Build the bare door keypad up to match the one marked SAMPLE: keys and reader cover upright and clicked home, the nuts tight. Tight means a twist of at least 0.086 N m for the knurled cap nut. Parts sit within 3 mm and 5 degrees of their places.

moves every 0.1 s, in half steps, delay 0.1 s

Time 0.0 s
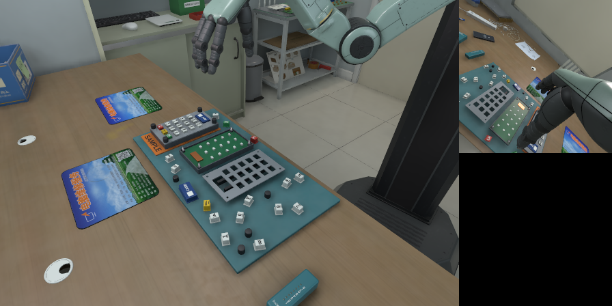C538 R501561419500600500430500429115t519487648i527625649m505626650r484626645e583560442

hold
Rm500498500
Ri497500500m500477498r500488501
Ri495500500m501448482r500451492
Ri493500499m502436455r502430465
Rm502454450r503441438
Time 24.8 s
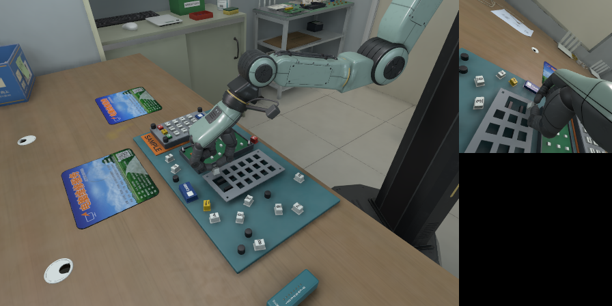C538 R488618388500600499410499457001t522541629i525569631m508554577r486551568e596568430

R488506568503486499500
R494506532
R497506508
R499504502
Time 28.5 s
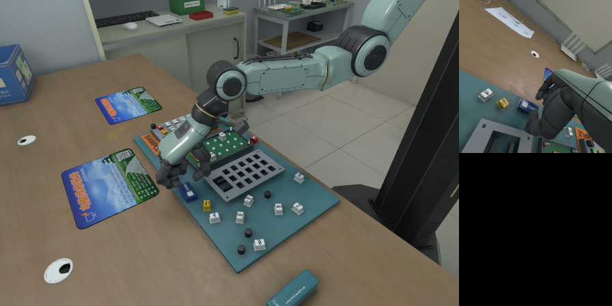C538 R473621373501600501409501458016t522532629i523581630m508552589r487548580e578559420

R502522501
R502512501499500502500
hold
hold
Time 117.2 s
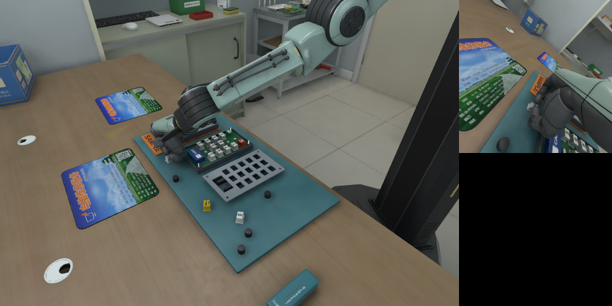C538 R456625406492599509437488577001t522541629i524569631m508552589r487549579e556537410

Rt501503499
Rt500504499i500496499m500500496
Rm500500496r500500497
Rm500500496r500500497
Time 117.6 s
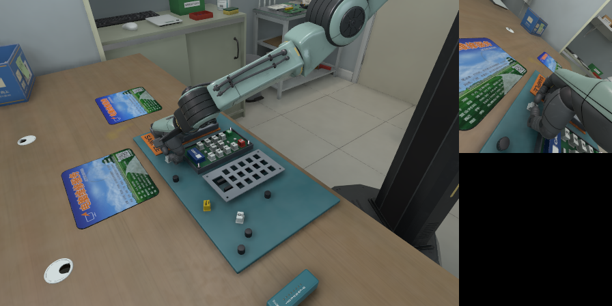C538 R456626406492599509437488577001t522540628i525568630m508552585r487549576e556537410

Rm500500496r500500497
Rm500500496r500501497
R500498500
R500490500m500501497r500501497
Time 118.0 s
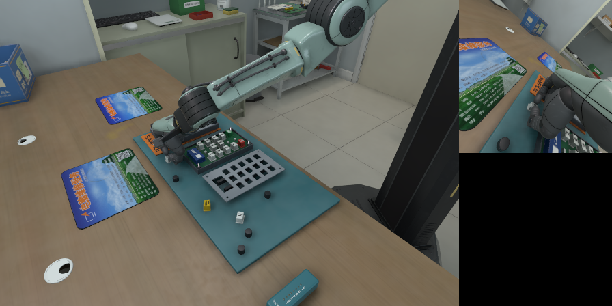C538 R456625406492599509437488577001t522540628i524568631m508553580r487549572e556537410

R500478500
R502464501500498500500
R503458502500494500500r499502499
R508468503500486500500
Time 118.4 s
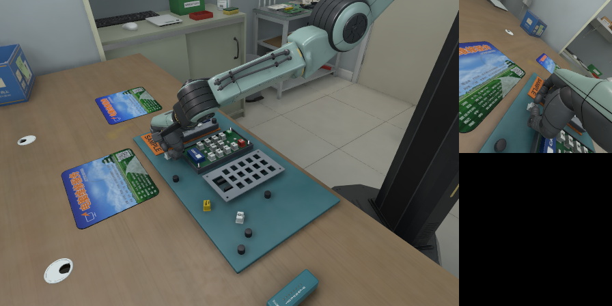C538 R456621406492599509437488577001t522540629i524568631m508554577r487550569e560541411

R512480503498478499500
R518492504499470497500
R521498504499464497500
R526502504498458496500
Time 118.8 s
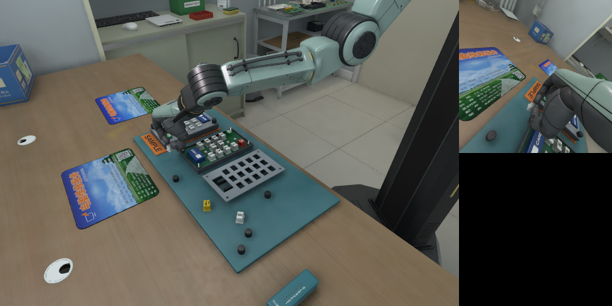C538 R459616406492599507425489566001t522540629i524568631m508554577r486552568e569552417

R529502506498452496500
R531500507498450496500
R529500506498448496500
R529500506498448496500
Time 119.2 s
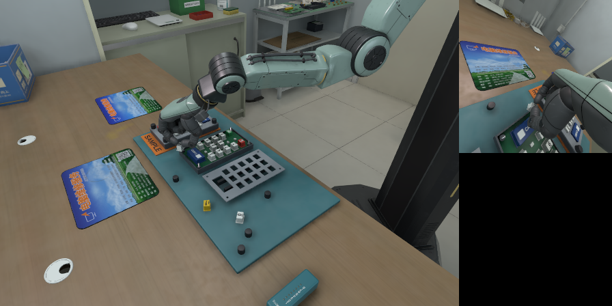C538 R466616407493600503407492536001t522540629i524568631m508554577r486552568e581561425

R529500506498450496500
R529500506498450496500
R529502506499448494500
R529502506500448493500
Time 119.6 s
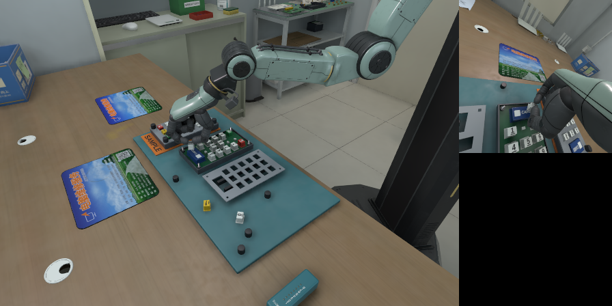C538 R472616408495600500400495497001t522540629i524568631m508554577r486552568e589566431

R530502505501448494500
R528504504500450496500
R523508505500458496500
R512512503500474496500
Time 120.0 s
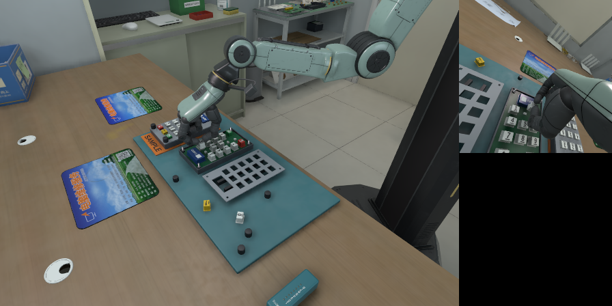C538 R479616409498600500409498458001t522540629i524568631m508554577r486552568e591566435

R504514500499490497500
R501512498
R500510500
hold
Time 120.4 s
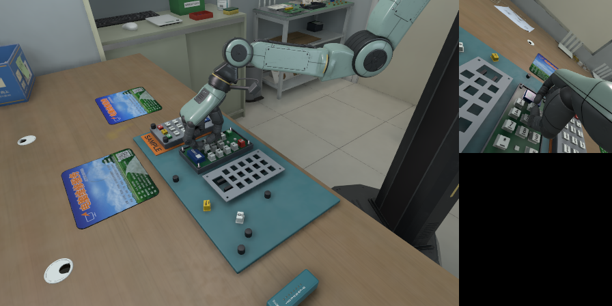C538 R481619409500600500415500448001t522540629i524568631m508554577r486552568e590566436

hold
hold
R500502500489502503500
R500504500482504506500
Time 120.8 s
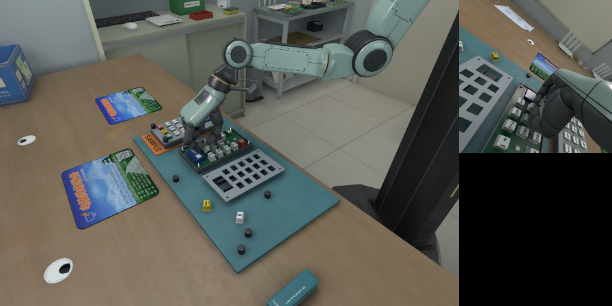C538 R481619409499600499415499448001t522540629i524568631m508554577r486552568e590566436

R501506503488502504500
R502506501
R501506498
R501506498
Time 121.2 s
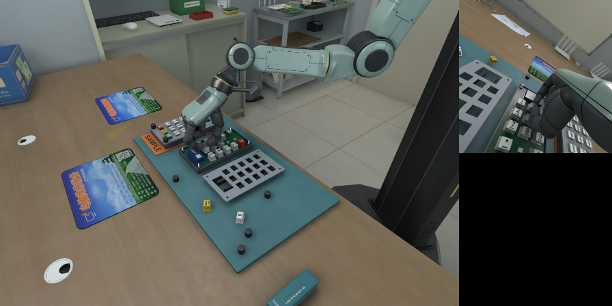C538 R481620409497600492414493449001t522540629i524568631m508554577r486552568e592567438

R500508500
R500508500
hold
hold
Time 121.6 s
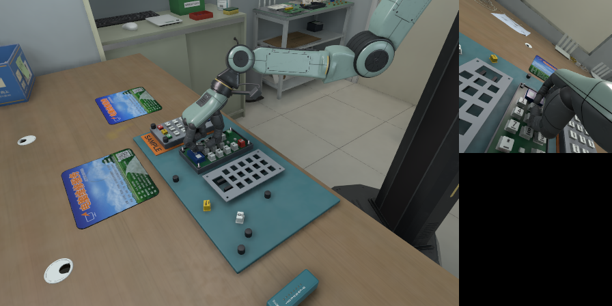C538 R481622409497600492414493449001t522540629i524568631m508554577r486552568e592567438

R500500500t501503499i501497499
Rt500501500i500499500
Rt500499500i500501500
R500498500
R500494500t500498500i500502500
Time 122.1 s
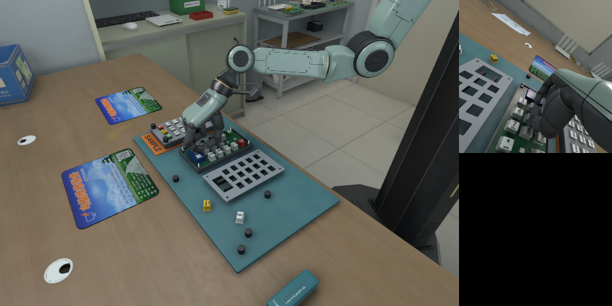C538 R481622409497600492414493449002t522540629i524568631m508554577r486552568e592567438

R498492499t500497500i499505500m500499503r500499503
R490492494503502507500i499505500m500499507r500498506
R484496488504502512500t500499500m500500507r500499506
R490506489504500509500t501501500m500500507r501499506
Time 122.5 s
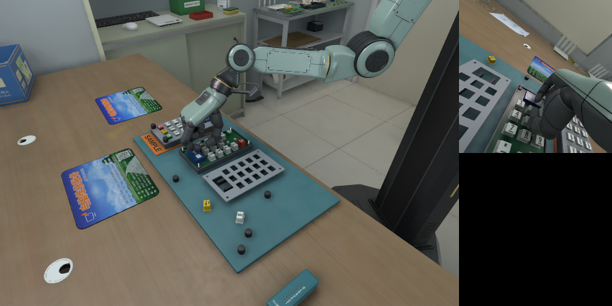C538 R479620408494600493414491450006t522537629i524573631m508552582r486550573e592567437

R495512497m499500506r501499505
R499516502t500501500m499500503r501498504
R500518500m500500502
R500514500
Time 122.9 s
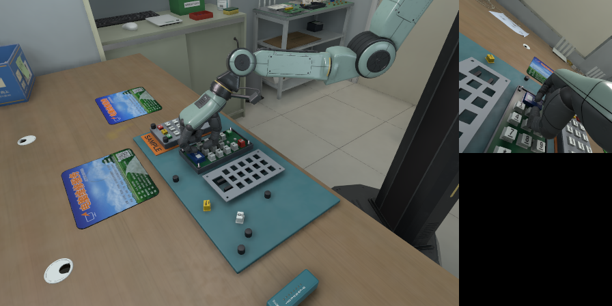C538 R478622408491599494414489450005t522539627i524574631m508552588r487548579e592567437

R500506500t500499502
R500498500t500499503
R500490500
R500488500
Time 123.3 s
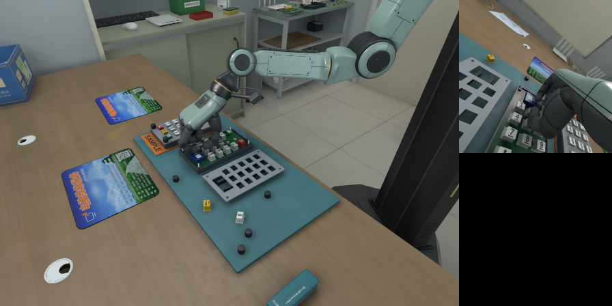C538 R478621407491599495414490450005t522539629i524574631m508552589r487548579e592567437

R500488496500502500500
R504492474501508498500t500500499
R508496449502516497500m500500501
R512498427502524497500r500500501
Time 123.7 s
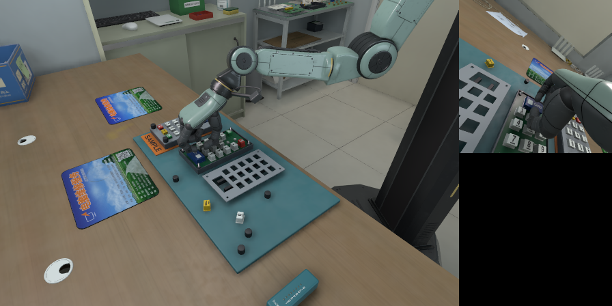C538 R479619404492600495412491454006t522538629i524574631m508552589r487548579e593567436

R515498415502528497500
R515498411503528495500
R514498410501530494500
R513500407501530494500
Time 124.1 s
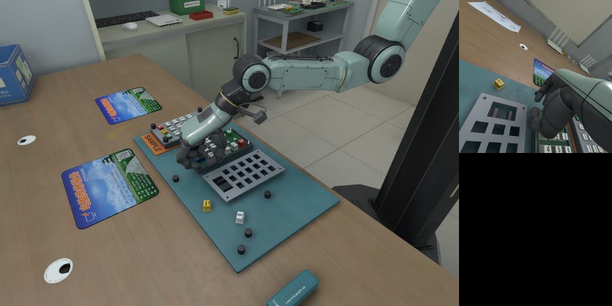C538 R481619385495600499404495473006t522538629i524574631m508552590r487548580e593567428

R515502408501530494500
R515504415500528496500
R512512427500524496500
R509520456499514497500
